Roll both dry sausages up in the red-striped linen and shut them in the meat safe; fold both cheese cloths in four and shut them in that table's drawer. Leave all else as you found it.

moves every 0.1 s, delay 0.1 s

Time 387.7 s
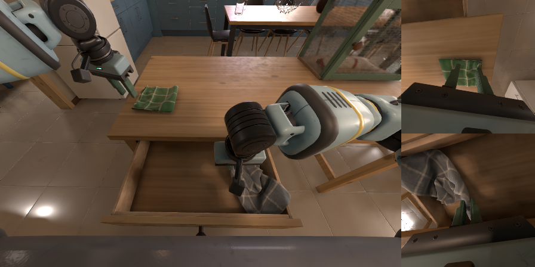C552 R524596294507599513400507501010e596543290 L439567345507598520405500533036e384529279 E500552

R516464509500499504500e524478487
R517463510500499503500
R517461510500499503500
R518461510500499503500
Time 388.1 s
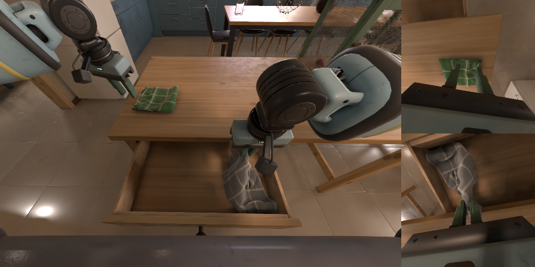C552 R531581297502599513400502500010e606536284 L439568346507598520405500533036e384529279 E500552

R518461510500499503500
R517461510500500504500
R517461510500500504500
R517461511501499503500
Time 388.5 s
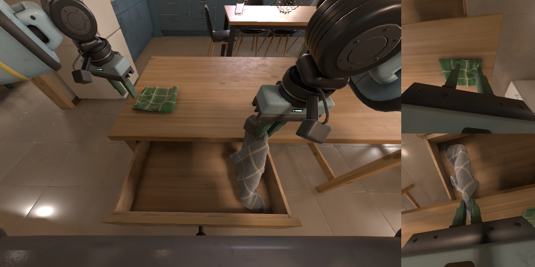C552 R539564302496599513400496499010e614529278 L439568346507598520405500533036e384530279 E500552

R516461512501499503500
R512461515502500503500e504485493
R509462518503500502500e500481495
R505462521504500502500e496476496
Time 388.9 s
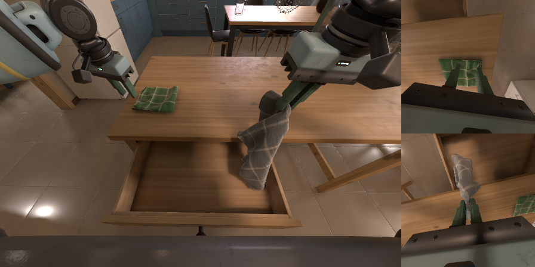C552 R545547307491598515400491498010e617523274 L439568345507598520405500533036e384529279 E500552

R502462523505500502500e494476497
R501463525506501502500e490480501
R500463526506501502500
R499463526506501502500
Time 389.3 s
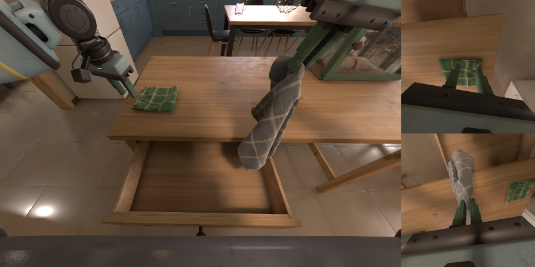C552 R546530317488597522401488498010e614514273 L439567345507598520405500533036e384529279 E500552

R498464527507501501500
R497468528508501501500
R496472529508501501500
R495476531509501501500
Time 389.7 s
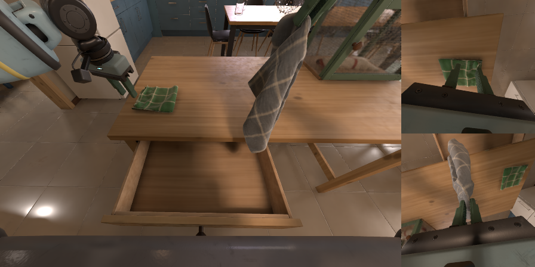C552 R546516329486594532401486498010e607508276 L439568345507598520405500533036e384529279 E500552

R494480533509501501500e484488504
R493482533510502500500
R493483533510502500500
R493486529509501500500
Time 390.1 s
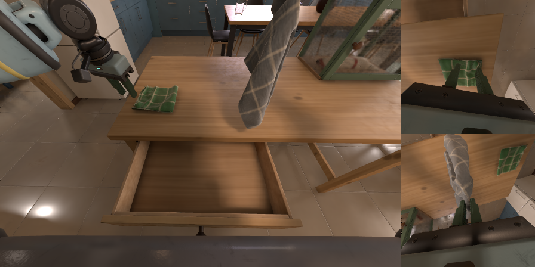C552 R543507343487589544401486498010e600503278 L439567345507598520405500533036e384529279 E500552

R495488524507501500500
R496491517506501500500
R497494511
R499497506502500500500
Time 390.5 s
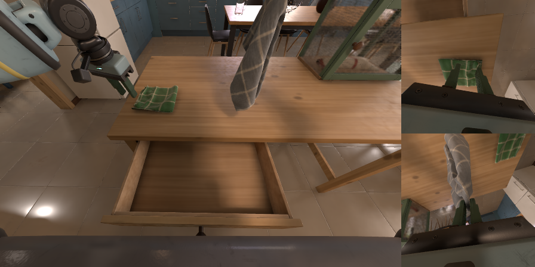C552 R541502352487585552401486498010e594501280 L439567345507598520405500533036e384529279 E500552

hold
hold
hold
hold
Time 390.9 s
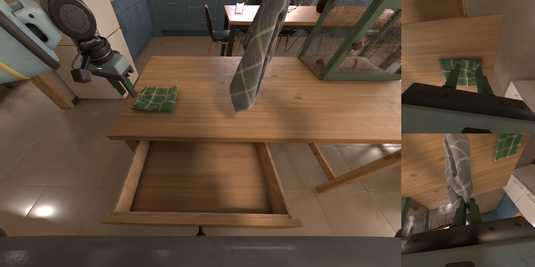C552 R541502353487584553401486498010e593500281 L439567345507598520405500533036e384529279 E500552

hold
hold
hold
hold
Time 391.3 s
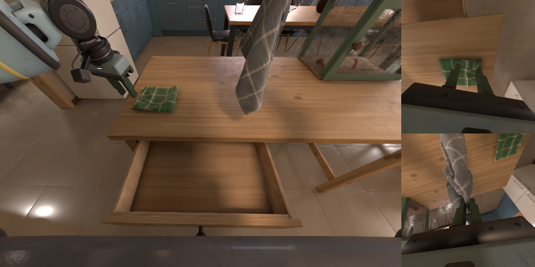C552 R541502353487584553401486498010e593500281 L439567345507598520405500533036e384529279 E500552

hold
hold
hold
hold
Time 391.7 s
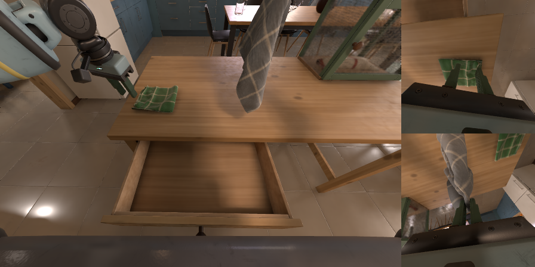C552 R541502353487584553401486498010e593500281 L439567345507598520405500533036e384529279 E500552

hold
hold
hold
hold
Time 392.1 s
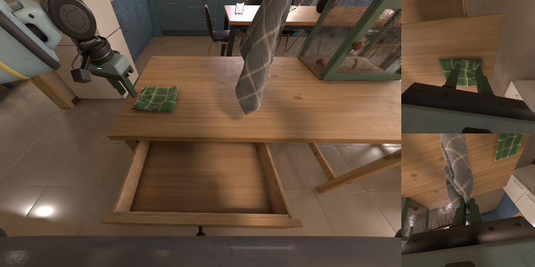C552 R541502353487584553401486498010e593500281 L439567345507598520405500533036e384529279 E500552

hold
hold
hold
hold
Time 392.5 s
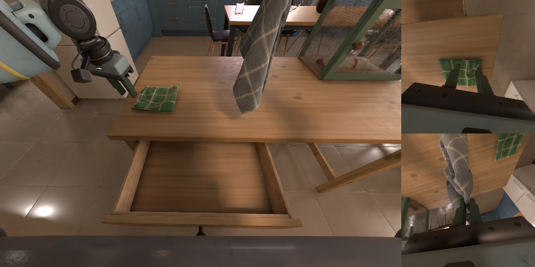C552 R541502353487584553401486498010e593500281 L439567345507598520405500533036e384529279 E500552

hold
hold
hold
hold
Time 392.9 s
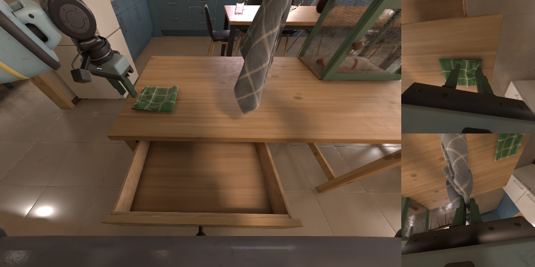C552 R541502353487584553401486498010e593500281 L439567345507598520405500533036e384529279 E500552

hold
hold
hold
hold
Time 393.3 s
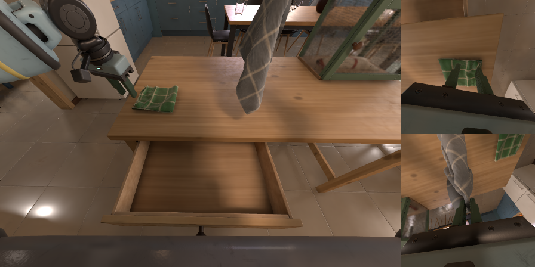C552 R541502353487584553401486498010e593500281 L439567345507598520405500533036e384529279 E500552

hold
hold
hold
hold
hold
